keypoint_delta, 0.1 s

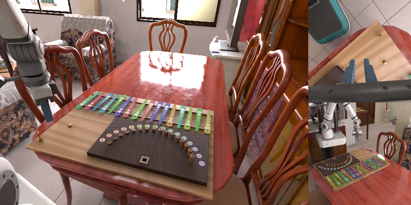R -340 362 505, 1 100 0, -62 1 79, 18. Base. Camera 513, 2 51 86, 100 -3 0

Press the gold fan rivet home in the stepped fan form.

R452522521498501501500500502 B500500500
